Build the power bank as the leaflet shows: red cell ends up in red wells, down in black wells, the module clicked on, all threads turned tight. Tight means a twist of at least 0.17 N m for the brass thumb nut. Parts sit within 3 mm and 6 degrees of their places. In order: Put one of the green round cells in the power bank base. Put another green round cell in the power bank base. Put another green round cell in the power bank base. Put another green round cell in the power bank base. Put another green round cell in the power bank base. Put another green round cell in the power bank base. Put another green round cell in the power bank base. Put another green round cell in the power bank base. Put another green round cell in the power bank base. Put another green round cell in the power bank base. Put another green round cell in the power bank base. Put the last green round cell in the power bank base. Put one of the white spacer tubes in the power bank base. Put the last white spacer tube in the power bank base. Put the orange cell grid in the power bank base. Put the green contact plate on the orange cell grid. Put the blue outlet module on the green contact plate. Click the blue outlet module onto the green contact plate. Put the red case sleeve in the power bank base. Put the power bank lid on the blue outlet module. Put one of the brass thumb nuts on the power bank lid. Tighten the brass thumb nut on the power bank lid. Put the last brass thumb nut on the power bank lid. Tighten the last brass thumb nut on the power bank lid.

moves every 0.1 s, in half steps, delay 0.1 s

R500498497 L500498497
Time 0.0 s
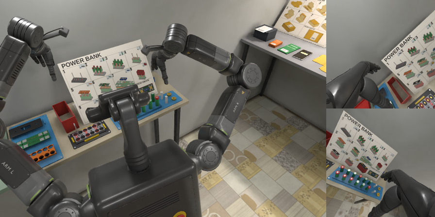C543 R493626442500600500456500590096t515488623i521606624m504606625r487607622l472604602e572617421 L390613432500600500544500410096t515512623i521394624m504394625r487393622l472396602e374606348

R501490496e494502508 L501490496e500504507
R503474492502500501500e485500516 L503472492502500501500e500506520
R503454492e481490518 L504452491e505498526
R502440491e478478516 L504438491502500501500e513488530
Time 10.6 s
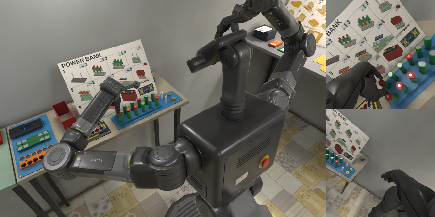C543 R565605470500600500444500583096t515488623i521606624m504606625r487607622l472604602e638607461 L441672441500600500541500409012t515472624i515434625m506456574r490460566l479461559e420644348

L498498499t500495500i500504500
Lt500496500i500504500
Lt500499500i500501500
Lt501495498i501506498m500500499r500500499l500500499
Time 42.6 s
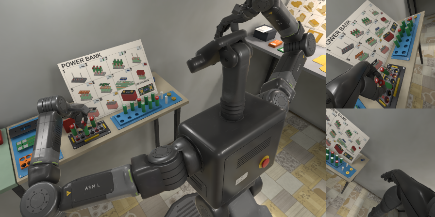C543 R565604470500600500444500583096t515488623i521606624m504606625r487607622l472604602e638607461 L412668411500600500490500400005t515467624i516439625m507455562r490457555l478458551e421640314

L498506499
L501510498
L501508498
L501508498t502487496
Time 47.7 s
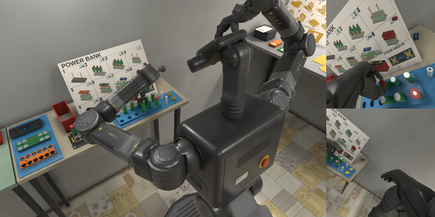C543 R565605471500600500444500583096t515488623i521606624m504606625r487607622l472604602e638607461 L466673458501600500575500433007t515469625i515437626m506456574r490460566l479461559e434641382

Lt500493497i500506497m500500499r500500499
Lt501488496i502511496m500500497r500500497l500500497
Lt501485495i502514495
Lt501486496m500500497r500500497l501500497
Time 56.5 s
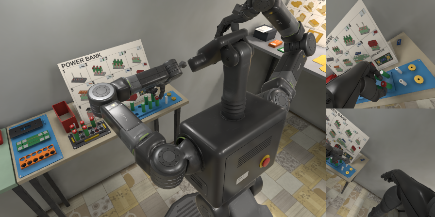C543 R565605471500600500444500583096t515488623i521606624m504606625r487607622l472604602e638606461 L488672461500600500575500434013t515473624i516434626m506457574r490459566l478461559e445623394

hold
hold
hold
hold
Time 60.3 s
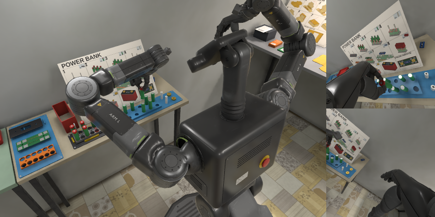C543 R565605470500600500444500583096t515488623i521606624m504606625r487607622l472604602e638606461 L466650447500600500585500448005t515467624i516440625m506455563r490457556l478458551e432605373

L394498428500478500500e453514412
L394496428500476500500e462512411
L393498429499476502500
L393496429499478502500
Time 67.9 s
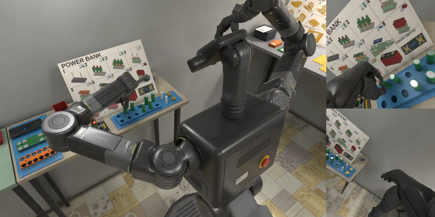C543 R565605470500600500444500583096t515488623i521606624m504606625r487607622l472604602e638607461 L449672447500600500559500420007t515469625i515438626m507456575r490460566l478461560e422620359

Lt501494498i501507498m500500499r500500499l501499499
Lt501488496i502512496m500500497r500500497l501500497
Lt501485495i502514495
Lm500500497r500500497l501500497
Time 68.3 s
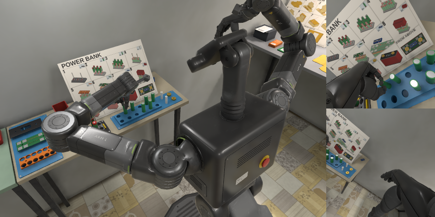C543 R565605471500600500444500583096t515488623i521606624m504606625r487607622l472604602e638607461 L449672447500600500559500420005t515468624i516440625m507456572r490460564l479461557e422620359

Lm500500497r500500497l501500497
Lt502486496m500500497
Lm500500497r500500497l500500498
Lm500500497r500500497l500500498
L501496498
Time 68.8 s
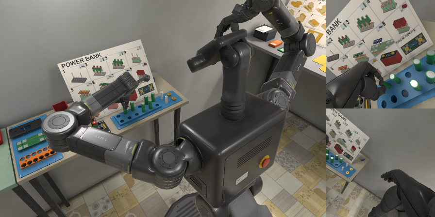C543 R565605470500600500444500583096t515488623i521606624m504606625r487607622l472604602e638607461 L449672447500600500559500420005t515468624i516440625m507456569r490460560l479461554e422620359

L501490498m500500497r500499497l500499498
L501470498
L500444497m500500497
L500416497e505462496
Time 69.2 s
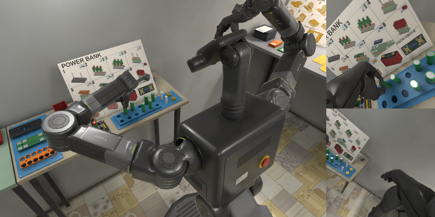C543 R565605471500600500444500583096t515488623i521606624m504606625r487607622l472604602e638607461 L449669447500600500559500420005t515468624i516440625m507456565r490459557l479460552e422618358

L494400495m500499498r499499499l500499499e506454492
L465412476e498464466
L432436454e487488435
L404466438r500498499l500499500e480506410
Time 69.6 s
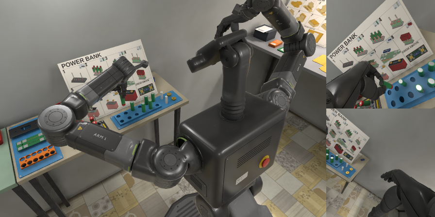C543 R565605471500600500444500583096t515488623i521606624m504606625r487607622l472604602e638607461 L445652444500600500559500420005t515468624i516440625m507455563r490458556l478459551e422612352

L395484431e482518404
L391494425e488520403
L391494425
L395494426
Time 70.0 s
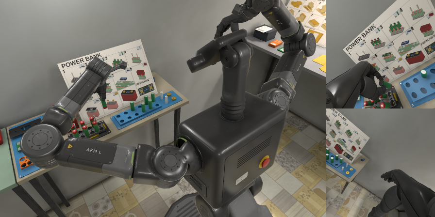C543 R565604470500600500444500583096t515488623i521606624m504606625r487607622l472604602e638606460 L424649431500600500559500419005t515468624i516440625m507455563r490457556l478458551e419615333

L399498429
L413512437
L431530448
L460554470
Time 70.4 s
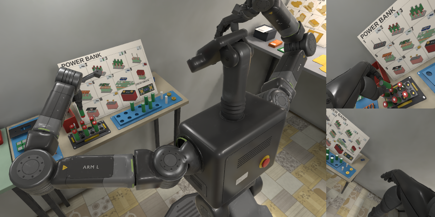C543 R565605470500600500444500583096t515488623i521606624m504606625r487607622l472604602e638606460 L405650418500600500559500419005t515468624i516440625m507455563r490457556l478458551e419621320

L486568489
L501574498
L503564500e500512493
L501540498
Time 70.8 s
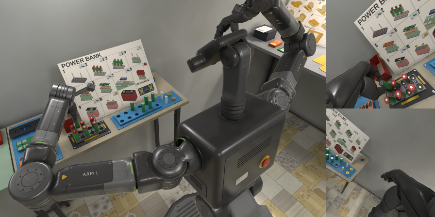C543 R565605470500600500444500583096t515488623i521606624m504606625r487607622l472604602e638606461 L402664415500600500559500419005t515468624i516440625m507455563r490457556l478458551e420625317

hold
L503498500
hold
hold
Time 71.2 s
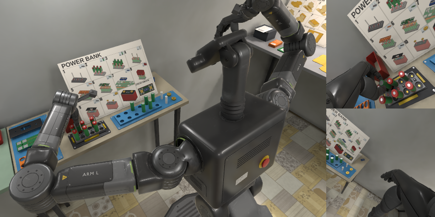C543 R565604470500600500444500583096t515488623i521606624m504606625r487607622l472604602e638607461 L402668415500600500559500420005t515468624i516440625m507455563r490457556l478458551e420625317

hold
Lt503486496
hold
hold
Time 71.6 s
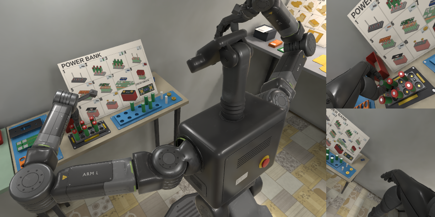C543 R565605470500600500444500583096t515488623i521606624m504606625r487607622l472604602e638607461 L402668415500600500559500420005t515468624i516440625m507455563r490457556l478458551e420625317

L501498498
L500500497
L498504499
L498506499
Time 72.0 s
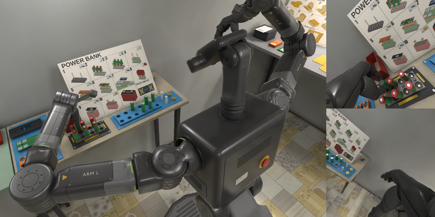C543 R565605470500600500444500583096t515488623i521606624m504606625r487607622l472604602e638607461 L401668415500600500559500420005t515468624i516440625m507455563r490457556l478458551e420625316

L501508498
L501510498
L501510498
L501508498
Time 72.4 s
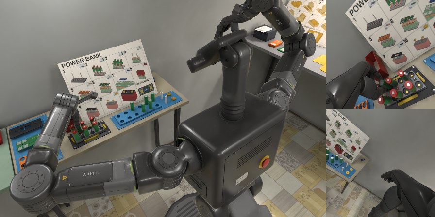C543 R565605470500600500444500583096t515488623i521606624m504606625r487607622l472604602e638607461 L401670415500600500559500419005t515468624i516440625m507455563r490457556l478458551e420626316

hold
L503500500
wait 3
Lt502489497i502510497
Lt500496499i500503499
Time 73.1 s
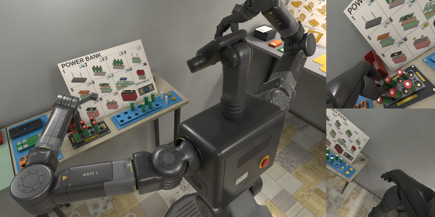C543 R565605470500600500444500583096t515488623i521606624m504606625r487607622l472604602e638607461 L402671415500600500559500420005t515468624i516440625m507455563r490457556l478458551e420626316

Lt500501500i500499500
L501494498t500501500i500499500
L501480498t500502500i500499500
L501460498i500499500
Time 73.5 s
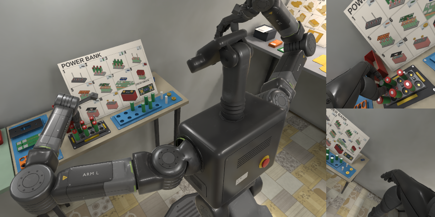C543 R565605470500600500444500583096t515488623i521606624m504606625r487607622l472604602e638607461 L402670415500600500559500420008t515470624i516438625m507455563r490457556l478458551e420626316

L501438498t500501500
L506428502t500502500i499498500m500501503r500502502l500501502
L536438522500502500500i500497500r500501504l500501503
L571462546t500502500m499501507r500502507l501502506e494476545
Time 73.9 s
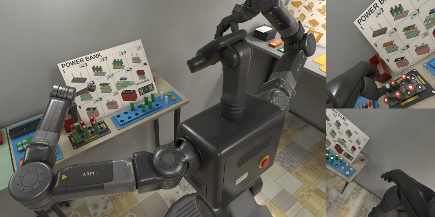C543 R565604470500600500444500583096t515488623i521606624m504606625r487607622l472604602e638607461 L402659416500600500559500420010t515471624i515436625m507455565r490458557l478459552e420624317

L596486562500502500500i500498500m499500505l500501504e493478562
L602502567500502500500m499500504r500500504l500500503e495480574
L603510565500502500500m500500502r500500502l500500502e497486578
L603514565500502500500m500500502r500500502e502482587
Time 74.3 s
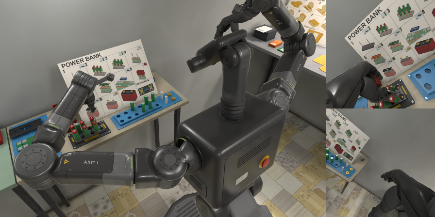C543 R565605470500600500444500583096t515488623i521606624m504606625r487607622l472604602e638607461 L423658429500600500558500419013t515472624i515433626m506456570r490459563l478460557e418619333

L601512566m500500502
L605516567500502500500m500500502r500500502l501500501
L605520567500502500500m500500502r500501501
L599518565m500500502r500501501e524490598
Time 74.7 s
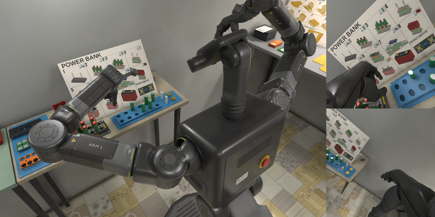C543 R565605470500600500444500583096t515488623i521606624m504606625r487607622l472604602e638606460 L444661443500600500557500418013t515472624i515433626m506456573r490459565l479460559e421617352

L586524555501502498500l500501501
L569532542
L540544523
L515548506
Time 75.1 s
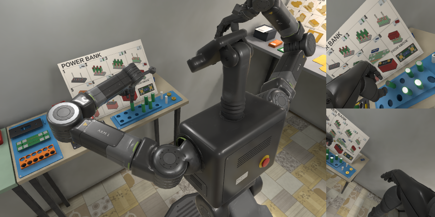C543 R565605471500600500444500583096t515488623i521606624m504606625r487607622l472604602e638607461 L458668452500600500556500417013t515472624i515433626m506456574r490460566l478461559e425618366

L500534497
hold
hold
hold
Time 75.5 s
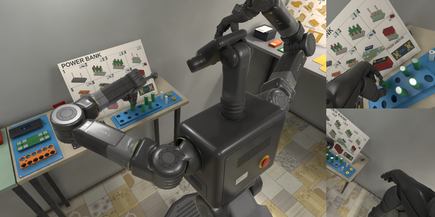C543 R565605470500600500444500583096t515488623i521606624m504606625r487607622l472604602e638607461 L458672452500600500556500417013t515472624i515433626m506456574r490460566l478461560e425620367

hold
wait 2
L497498498
hold
hold
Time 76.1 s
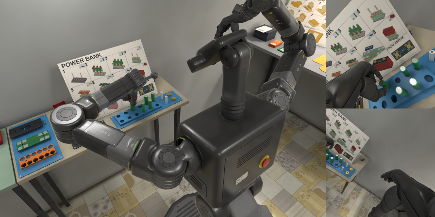C543 R565605471500600500444500583096t515488623i521606624m504606625r487607622l472604602e638607461 L458672452500600500556500417013t515472624i515433626m506456574r490460566l478461560e425620366

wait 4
Lt500496500i500505500
hold
Lt500496500i500506500
Lt500496500i501506500
Lt500499500i500502500
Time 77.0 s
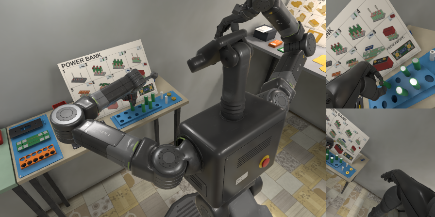C543 R565605471500600500444500583096t515488623i521606624m504606625r487607622l472604602e638607461 L458672452500600500556500417007t515469624i515438626m506456574r490460566l478461560e425620366

Lt501494498i501506497m500500499r500500499l501500499
Lt501489496i502511495m500500497r500500497l501500497
Lt501486495i502514495
Li502513496m500500497r500500497l501500497
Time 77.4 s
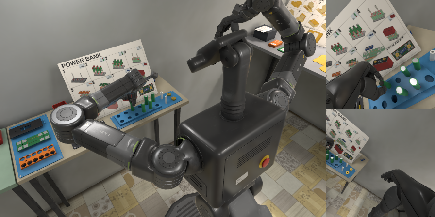C543 R565605471500600500444500583096t515488623i521606624m504606625r487607622l472604602e638607461 L458672452500600500556500417005t515468624i516440625m506456572r490460564l479461558e425620366

Lt501487496m500500497r500500497l501499497
Lm500500497
Lm500500497r500500497l500500498
Lm500500497r500500497l500500498
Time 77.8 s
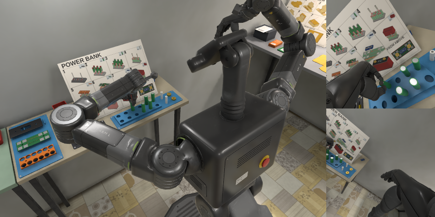C543 R565605471500600500444500583096t515488623i521606624m504606625r487607622l472604602e638607461 L458672452500600500556500417005t515468624i516440625m506456569r490460561l479460554e425620366

L501496498
L501482498m500500497r500499498l500499498
L500456497
L500428497m500500497r500499499e505462496
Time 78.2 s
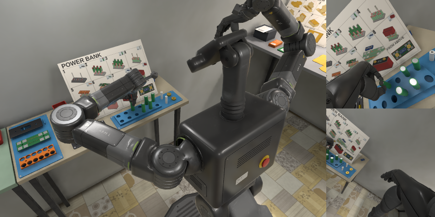C543 R565605471500600500444500583096t515488623i521606624m504606625r487607622l472604602e638607461 L458670452500600500556500417005t515468624i516440625m506456565r490460558l479460552e425619366

L500404497e508450496
L484404485m500499498r499499499l500499499e501454478
L449424464
L417452445
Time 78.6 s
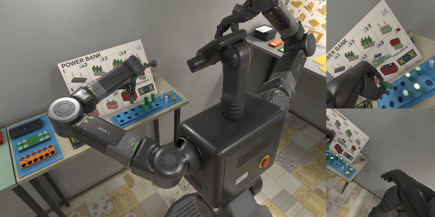C543 R565605471500600500444500583096t515488623i521606624m504606625r487607622l472604602e638607461 L456654451500600500556500417005t515468624i516440625m507455563r490459557l479459551e425611361

L399478431500500500500t502487496r500499499
L394492428
L393496427e481518398
L396494429
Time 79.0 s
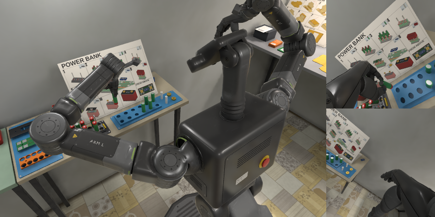C543 R565605470500600500444500583096t515488623i521606624m504606625r487607622l472604602e638606461 L436649438500600500556500417006t515468624i516440625m507455563r490458556l478459551e420614342

L394492428
L406502432
L422518444
L449542462
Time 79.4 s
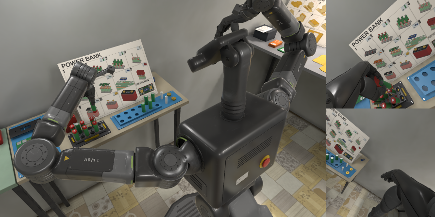C543 R565605470500600500444500583096t515488623i521606624m504606625r487607622l472604602e638606460 L416649425500600500556500417006t515468624i516440625m507455563r490458556l478459551e419619326

L476562482
L494574495
L501572498e500514490
L503552500e500510497
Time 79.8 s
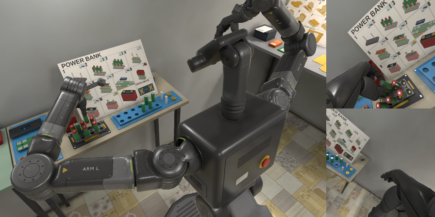C543 R565605470500600500444500583096t515488623i521606624m504606625r487607622l472604602e638606460 L411662421500600500556500417006t515468624i516440625m507455563r490458556l478459551e419624322

L503524500
hold
L501496498
hold
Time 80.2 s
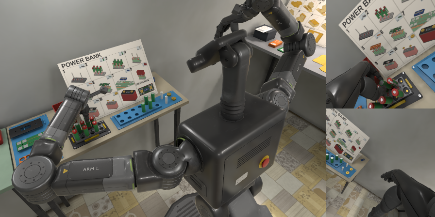C543 R565604470500600500444500583096t515488623i521606624m504606625r487607622l472604602e638607461 L411667421500600500556500417006t515468624i516440625m507455563r490458556l478459551e419624322

hold
hold
L503498500
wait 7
L501498498
L500502500
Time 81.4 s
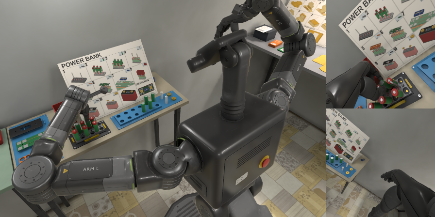C543 R565605470500600500444500583096t515488623i521606624m504606625r487607622l472604602e638607461 L411668421500600500556500417006t515468624i516440625m507455563r490458556l478459551e419625322

L500506500
L501510498
L501510498
L500510497
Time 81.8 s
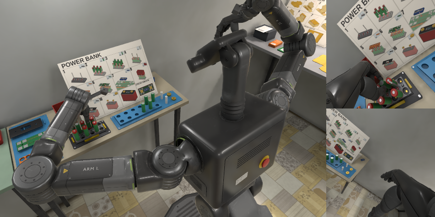C543 R565605470500600500444500583096t515488623i521606624m504606625r487607622l472604602e638607461 L411670421500600500556500417006t515468624i516440625m507455563r490458556l478459551e419625322

L501506498
L501504498
hold
hold
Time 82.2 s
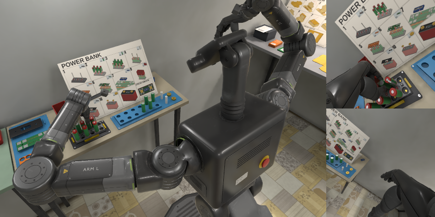C543 R565605470500600500444500583096t515488623i521606624m504606625r487607622l472604602e638607461 L411671421500600500556500417006t515468624i516440625m507455563r490458556l478459551e419626322

hold
Lt501493498i501506498
Lt499500500i500501500
Lt500501500i500499500
L501494498t500502500i500499500
L501480498
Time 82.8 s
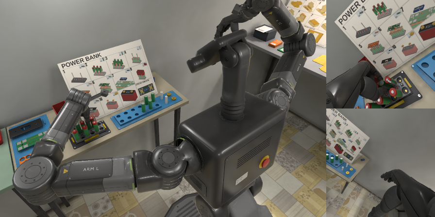C543 R565605470500600500444500583096t515488623i521606624m504606625r487607622l472604602e638607461 L411671421500600500556500417008t515470624i516438625m507455563r490458556l478459551e419626322

L501460498
L501440498
L507428500t500502500i500497500m500500502r500501502l500501502
L541442516500498500500m500501507r500502506l500502505
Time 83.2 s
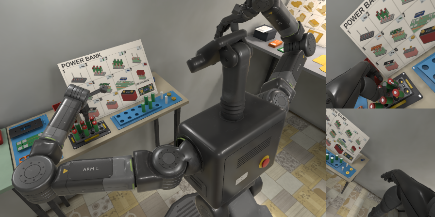C543 R565605470500600500444500583096t515488623i521606624m504606625r487607622l472604602e638607461 L411663421500600500556500417009t515470624i516438625m507455563r490458556l478459551e419623323

L578466533i499497500m500501505l500501504e498472546
L601492546499496502500m500501507
L610504550m500500505r500500502l501501503
L612514551500496500500m500500505r500500502
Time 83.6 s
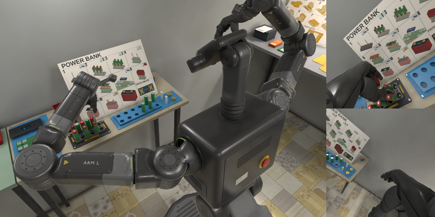C543 R565604470500600500444500583096t515488623i521606624m504606625r487607622l472604602e638606461 L426657428499600500558500419012t515472624i515434625m507456570r490460562l478460555e418619334

L612514551r500500502l501501503e509482592
L610514550500496500500r500500502
L613512550500496500500m499500501r500500502l500500502
L613512550r500500502
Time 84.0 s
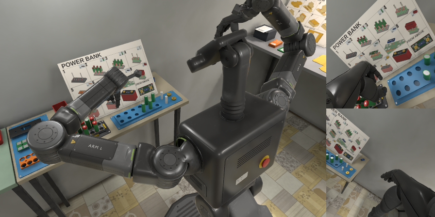C543 R565605470500600500444500583096t515488623i521606624m504606625r487607622l472604602e638607461 L448660439499600500560500420012t515472624i515434625m507456573r490460564l479461558e421616354

L608514549501496498500m500500501e538490606
L593522540
L574534531500498500500
L542544517
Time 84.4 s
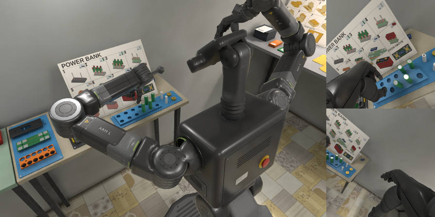C543 R565605471500600500444500583096t515488623i521606624m504606625r487607622l472604602e638607461 L468664448500600500562500421012t515472624i515434625m507456574r490460566l479461560e429615372

L514548505
L500534497
hold
hold
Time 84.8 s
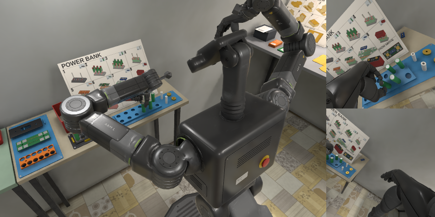C543 R565605470500600500444500583096t515488623i521606624m504606625r487607622l472604602e638607461 L472672449500600500562500421012t515472624i515434625m507456574r490460566l479461560e429619375

hold
hold
hold
hold
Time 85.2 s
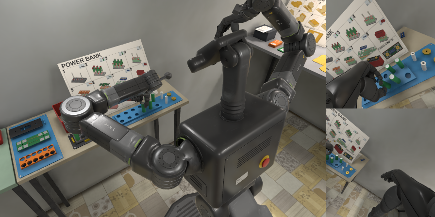C543 R565605471500600500444500583096t515488623i521606624m504606625r487607622l472604602e638607461 L472672449500600500562500421012t515472624i515434625m507456574r490460566l479461560e429619375

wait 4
L498498496t500497500i501505500
L497498498
Lt500497501i501505500
Lt500497501i500505500
Lt500501500i500501500
